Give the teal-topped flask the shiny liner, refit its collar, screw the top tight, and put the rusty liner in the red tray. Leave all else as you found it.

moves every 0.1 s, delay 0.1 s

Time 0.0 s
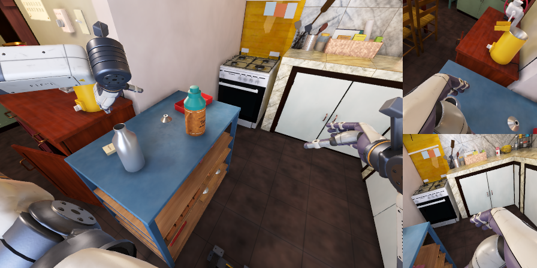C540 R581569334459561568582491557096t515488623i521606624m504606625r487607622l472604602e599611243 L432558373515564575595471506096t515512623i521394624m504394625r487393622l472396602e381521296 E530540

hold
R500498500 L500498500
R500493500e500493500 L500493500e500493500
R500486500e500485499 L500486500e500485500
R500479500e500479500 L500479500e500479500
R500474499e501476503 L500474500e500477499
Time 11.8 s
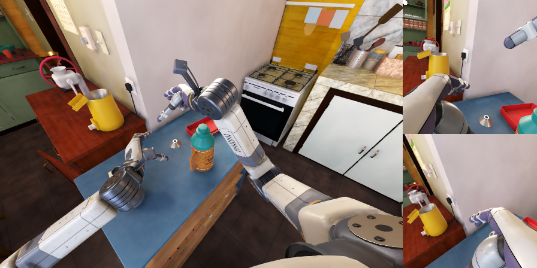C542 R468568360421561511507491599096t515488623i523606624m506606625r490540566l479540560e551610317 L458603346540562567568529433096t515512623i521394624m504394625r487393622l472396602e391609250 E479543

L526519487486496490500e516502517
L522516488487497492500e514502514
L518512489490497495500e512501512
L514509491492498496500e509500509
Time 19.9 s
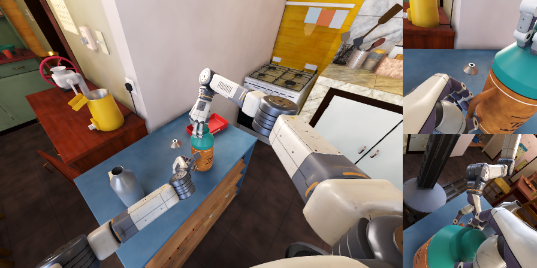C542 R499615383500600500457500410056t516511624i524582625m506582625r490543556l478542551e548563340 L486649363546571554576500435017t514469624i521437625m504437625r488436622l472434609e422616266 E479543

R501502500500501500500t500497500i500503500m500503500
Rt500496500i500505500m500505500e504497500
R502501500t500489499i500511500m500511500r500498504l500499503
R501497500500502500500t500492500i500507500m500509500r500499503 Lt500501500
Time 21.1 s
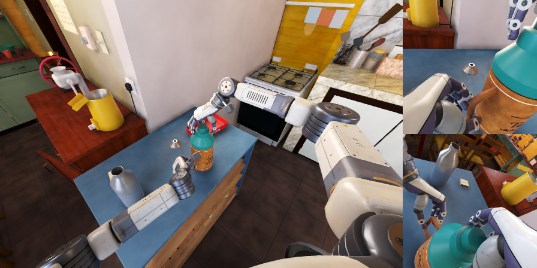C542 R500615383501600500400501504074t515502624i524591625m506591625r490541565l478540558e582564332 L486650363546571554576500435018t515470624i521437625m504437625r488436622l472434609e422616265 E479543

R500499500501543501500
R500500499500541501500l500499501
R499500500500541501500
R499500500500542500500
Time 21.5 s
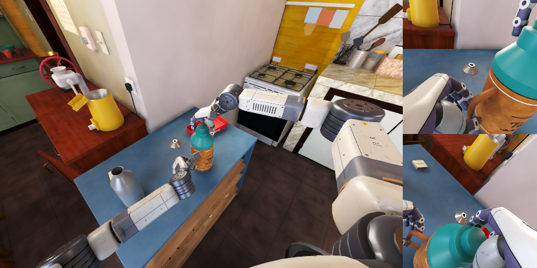C542 R500615383500600500419500559074t515503624i524591625m506591625r490541566l479539559e590560329 L486650363546571554576500435018t515470624i521437625m504437625r488436622l472434609e422616265 E479543

R499499501500545500500
R499499501500549500500
R500500501500553500500
R499500500500557500500
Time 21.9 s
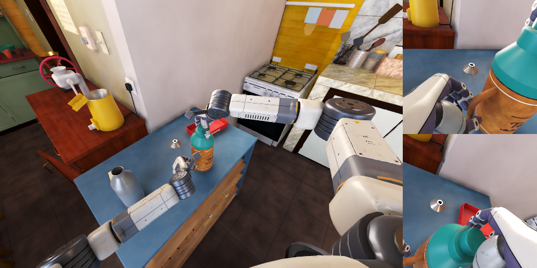C542 R499615383500600499479501598074t515503624i524591625m506591625r490541566l479539560e584561332 L486650363546571554576500435018t515470624i521437625m504437625r488436622l472434609e422616265 E479543

R500501501500559499500
R500501501500560499500e449508515
R500500500500548499500
R500500499500526499500
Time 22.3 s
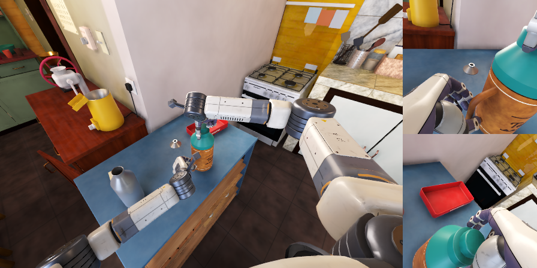C542 R500615383499600501553500585074t515503624i524591625m506591625r490541566l479539560e567564337 L486650363546571554576500435018t515470624i521437625m504437625r488436622l472434609e422616265 E479543

hold
hold
hold
R498500500t500506500i500495500m500495500
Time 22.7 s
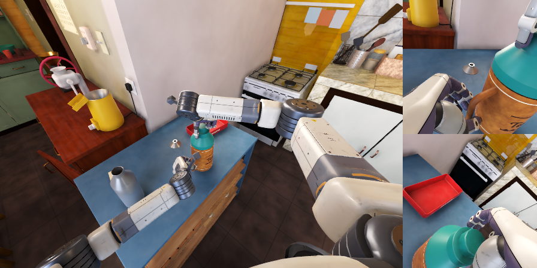C542 R499615383500600500559500581074t515503624i524591625m506591625r490541566l479539560e564564338 L486650363546571554576500435018t515470624i521437625m504437625r488436622l472434609e422616265 E479543

R497500500500499500500
R498500500t500506500i500495500m500495500
Rt500506500i500495500m500495500
Rt500505500i500495500m500495500
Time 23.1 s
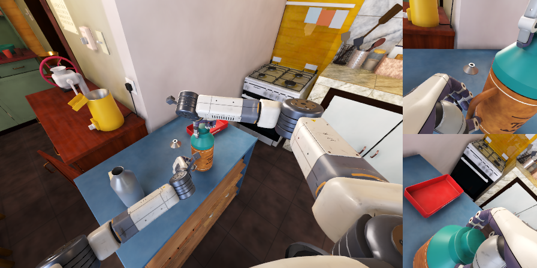C542 R499615383500600500558500581061t515509624i524585625m506585625r490541566l479539560e564564338 L486650363546571554576500435018t515470624i521437625m504437625r488436622l472434609e422616265 E479543

R500501500t500500501i500500499m500495500
R499504500499498500500t500505500i500498500m500498500
R499506500499492500500t501518499i499493500m500494499r500500498l500501498
R500506500500474500500t502528495i499487499m500489497r500500497l501500497
R501505500500455500500t501530494i499485498m500486497l501501497e539492491
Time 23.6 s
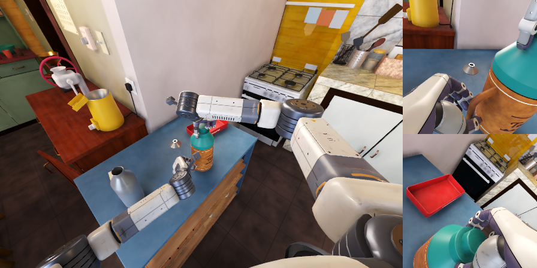C542 R499616383500600500552500585057t516511624i524584625m506583625r490541565l478539558e567564337 L486650363546571554576500435018t515470624i521437625m504437625r488436622l472434609e422616265 E479543

R501504500500443500500t501530494i499484498m500485497r500500497l501501497
R501504500499441500500r500500497
R501504500500442500500l500500498
R501504499500446500500r500500497l500500498e530490487
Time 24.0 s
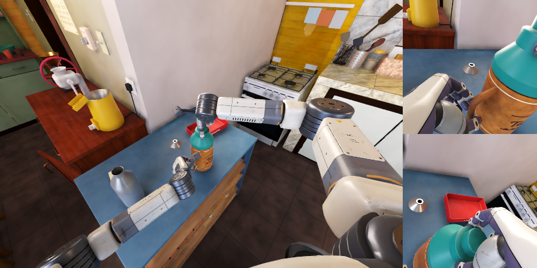C542 R498616383500600500489500599056t516512624i524583625m505583625r490541561l479540555e581562334 L486650363546571554576500435018t515470624i521437625m504437625r488436622l472434609e422617265 E479543

R501504499500451500500e520489491
R501504500499456500500r500501497l500501498
R501504500500459501500
R501504500500460501500
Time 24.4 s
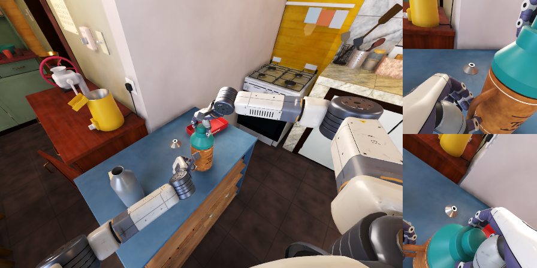C542 R499616383501600500424501565056t516512624i524583625m505583625r490541558l479541553e590559329 L486650363546571554576500435019t515470624i521437625m504437625r488436622l472434609e422616265 E479543

R501504500500459500500m501485498r499501499l500501499 Lt500499500
R500504500499458500500e484506508
R500504500499455500500
R500504500499450500500
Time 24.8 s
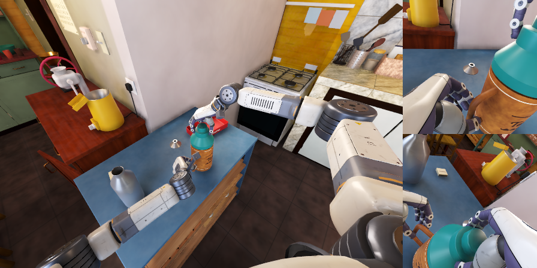C542 R499615383500600500401500514056t516512624i524583625m506583625r490542557l478542551e584561332 L486650363546571554576500435019t515470624i521437625m504437625r488436622l472434609e422617265 E479543

R500504500500445500500
R500504500500442500500e442502518 Lt500499500
R500504499499440499500
R500504499499441499500 Lt500498500
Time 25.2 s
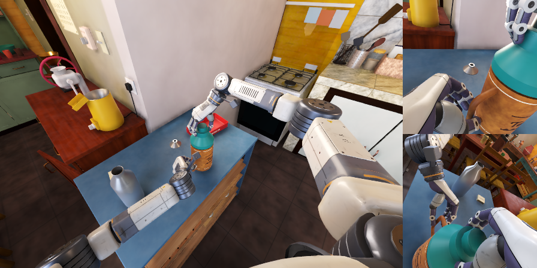C542 R499615383499600501413500451056t515512624i524583625m506583625r490542557l478542551e570563337 L486649363546571554576500435019t515470624i521437625m504437625r488436622l472434609e422616265 E479543

R500504499499454499500
R501504499499476499500
hold
Lt499498500
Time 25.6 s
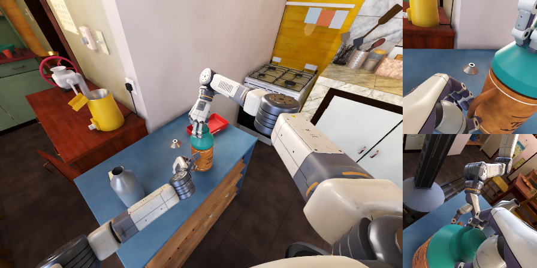C542 R499615383499600500457500410056t515512624i524583625m506583625r490542557l478542551e548562340 L486650363546571554576500435018t515470625i521437625m504437625r488436622l472434609e422616265 E479543

R501504500
Rt501521497i498489499m500490498r500501499
R501502500t500506500i499497500m500497500r500500499 Lt500499500
R501501500500501500500t500499500i500501500m500501500r500499500
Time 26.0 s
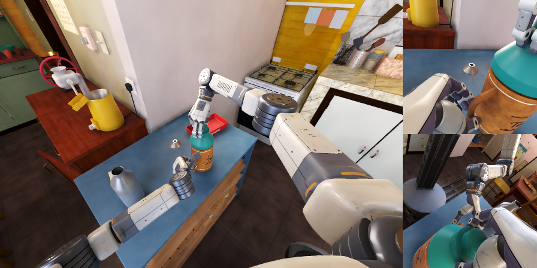C542 R499615383500600500457500409057t515511624i524583625m506583625r490543556l478542551e548562340 L486650363546571554576500435018t515469625i521437625m504437625r488436622l472434609e422616265 E479543

R501499500t500497500i500504500m500503500r500500501
R501499500500507500500t501495500i500505500m500505500r500500501l500500501
R500499500500526499500t501491500i500509500m501510500r500499504l500500503e534501498 Lt500499499
R501499500500546499500t500494500i500505500m501506500l501498505
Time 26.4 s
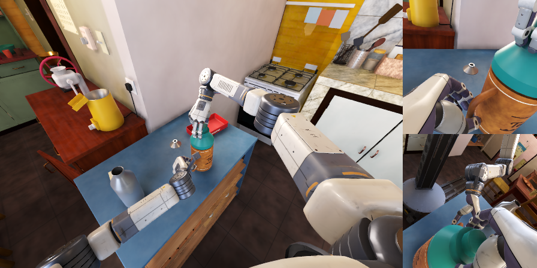C542 R499615383500600500451500413066t515507624i524588625m505587625r490542557l478542552e554562339 L486650363546571554576500435018t515469625i521437625m504437625r488436622l472434609e422616265 E479543

R502499500500557500500t500497500i500502500m501502500l500499503
R501499500500559501500r500498503l501498504e567499483
R499499499500557501500t500501500r500498503
R498498499501553501500m500499500r500499503l501499503e545487484 Lt500501500
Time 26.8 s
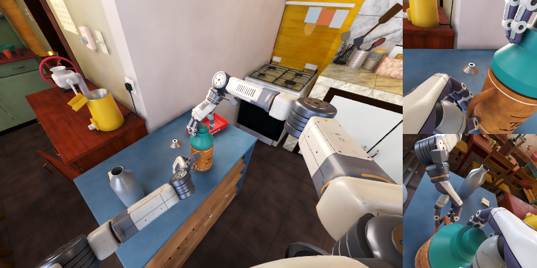C542 R499615383502600500407501462075t515502624i524591625m507592625r490540561l478540556e573563336 L486650363546571554576500435017t515469624i521437625m504437625r488436622l472434609e422616265 E479543

R499499499501548501500
R500500500501544501500r500501502e524481490
R500500500500540501500l500500501
R499500500500539501500
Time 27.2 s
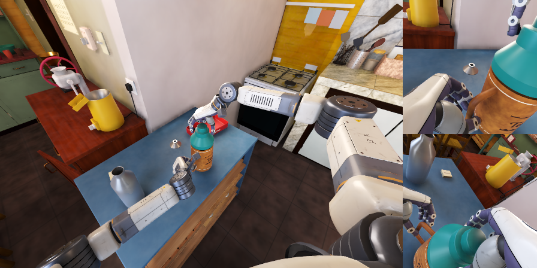C542 R499615383501600500407501536074t515503624i524591625m507591625r490540565l479539559e589555330 L486650363546571554576500435018t515470624i521437625m504437625r488436622l472434609e422617265 E479543

R499500500500539501500r500501501e502487500
R500500500500539500500
R500499500500542500500
R499500500500546500500
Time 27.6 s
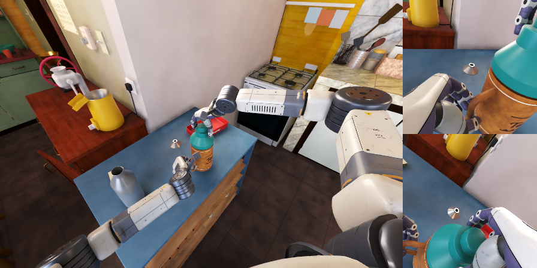C542 R499615383500600500433501574074t515503624i524591625m507591625r490540566l479539560e589552330 L486650363546571554576500435018t515470624i521437625m504437625r488436622l472434609e422616265 E479543

R499500501501550500500e473500513
R499500501500555500500
R499500501500559500500
R500500501500560499500e448503516
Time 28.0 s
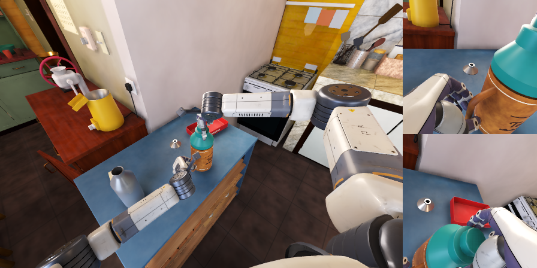C542 R499615383499600500495500600074t515503624i524591625m507591625r490540566l479539560e580552334 L486650363546571554576500435018t515470624i521437625m504437625r488436622l472434609e422616265 E479543

R500500500500552499500
R500500499500530499500
R500501499499511499500
hold
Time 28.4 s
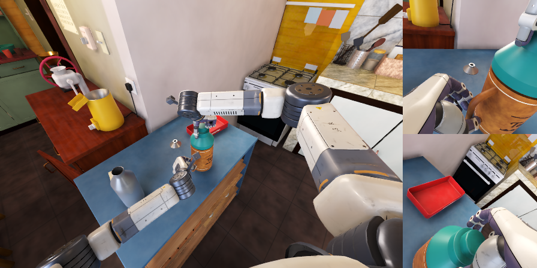C542 R499615383500600501558500582074t515503624i524591625m507591625r490540566l479539560e564554339 L486650363546571554576500435018t515470624i521437625m504437625r488436622l472434609e423616265 E479543

hold
R499500499t500503500i500495500m500496500
R498500499500499500500t500505500i500494500m500495500
Rt500505500i500494500m500495500
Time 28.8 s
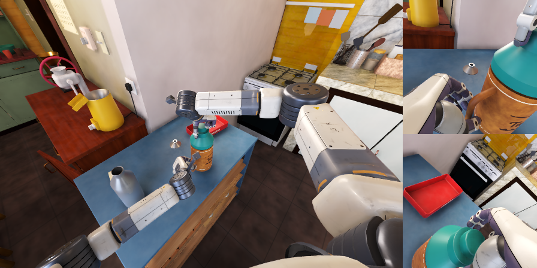C542 R499615383500600500559500581072t515503624i524590625m507590625r490540566l479539560e563554339 L486650363546571554576500435018t515470624i521437625m504437625r488436622l472434609e422616265 E479543

R499500500t500505500i500494500m500495500
Rt500504500i500494500m500495500
R500501500t500504500i500499500m500495500
R500504500500498500500t500505500i499497500m500498500
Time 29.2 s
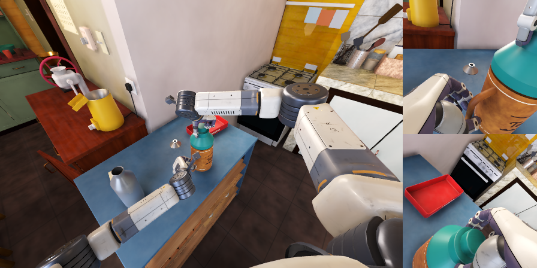C542 R498615383500600500558500581060t515509624i524583625m507583625r490540566l479539560e563554339 L486650363546571554576500435018t515470624i521437625m504437625r488436622l472434609e422616265 E479543

R500506500500492500500t501516499i499492500m500494499r500500498l500500498
R500506500500474500500t502527496i499486499m500488497r500500497l501500497
R500505500499455500500t502529495i499485498m500487497r500500497e538496491
R501505500499443500500t501530494i499483498m500485497r500500497l501501497e546494487
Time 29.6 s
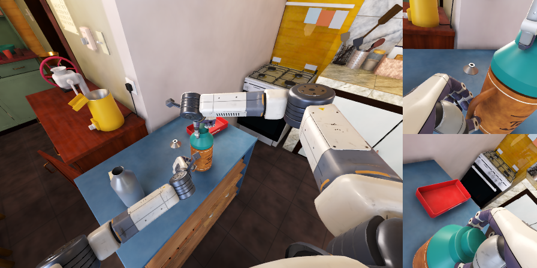C542 R498615383500600500529500596056t516511624i524582625m506582625r490540563l479539557e571553338 L486650363546571554576500435018t515470624i521437625m504437625r488436622l472434609e422617266 E479543

R501504500499441500500r500500497e546495485
R501504499500444500500r500500497l500500498e540499485
R501505499500449500500r500500497l500500498e529496487 Le500500500
R501505499499453500500e520495490 Le500500500
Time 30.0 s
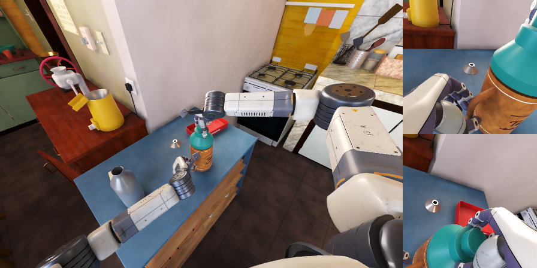C542 R498615383500600500455500589056t515511624i524582625m506582625r490540560l479540554e586551332 L486650363546571554576500435018t515470624i521437625m504437625r488436622l472434609e422616265 E479543

R501505499499458500500r500501497l500501498e511497494 Le500500500
R501505500499461500500
R502505500500462500500
R502505500500462500500r500501499l500501499
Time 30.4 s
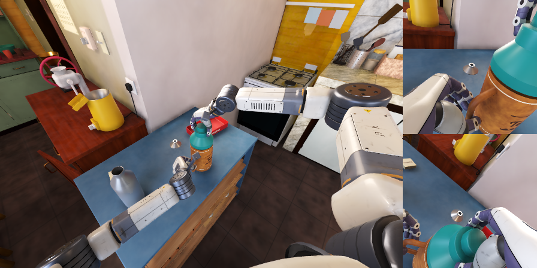C542 R498615383500600500415500552056t515511624i524582625m506582625r490541557l479541552e589551331 L486650363546571554576500435018t515470624i521437625m504437625r488436622l472434609e422616265 E479543

R502505500499462500500e492511504
R501505500499460500500e482513509
R501505500499453499500r499501499l500501499e475515510
R501504500500447499500e463516514
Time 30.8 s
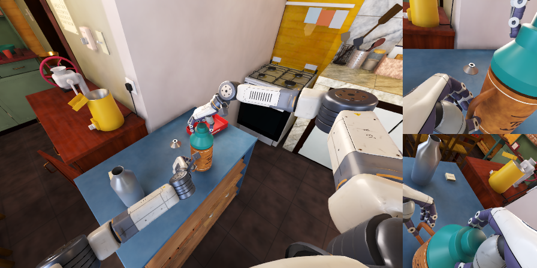C542 R498615383500600500400500508056t515511624i524582625m506582625r490542557l478541552e585554332 L486650363546571554576500435018t515470624i521437625m504437625r488436622l472434609e422617265 E479543

R501505500500443500500e450513517
R501505500499441500500e438508516
R501505500499440499500e427505514
R501504500499444499500e428501507 Lt500499500
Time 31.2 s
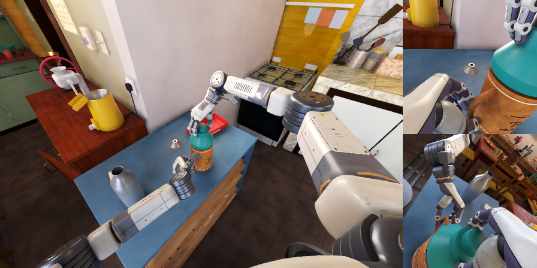C542 R498615383499600500423500436056t515511624i524582625m506582625r490543556l478542551e567559338 L486650363546571554576500435019t515470624i521437625m504437625r488436622l472434609e422617265 E479543

R501504499499462499500
hold
R502504500500496499500
hold
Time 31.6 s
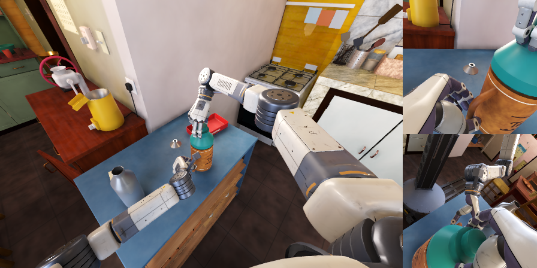C542 R498615383499600500457499410056t514511624i524582625m506582625r490543556l478542551e548559340 L486650363546571554576500435019t515470624i521437625m504437625r488436622l472434609e422616265 E479543

hold
R501503500t501516499i499492500m500493499 Lt500499500
R501501501500501499500t501500500i500500501m500499500
R501500501t500498500i500502500m500502500 Lt500498500
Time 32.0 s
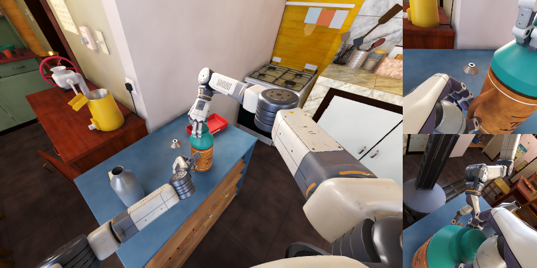C542 R498615383500600500458500409057t514510624i524582625m506582625r490543556l478542551e548558340 L486650363546571554576500435019t515471624i521437625m504437625r488436622l472434609e422616265 E479543

R501499501500506500500t500496500i500504500m500504500
R501499501500524500500t500491500i500509499m500509500r500499502l500499501
R502499500500545500500t501493500m500509500r501497503l501498505e560500495
R502499500500557500500t501497500i500504500m500504500r500498506l500499503
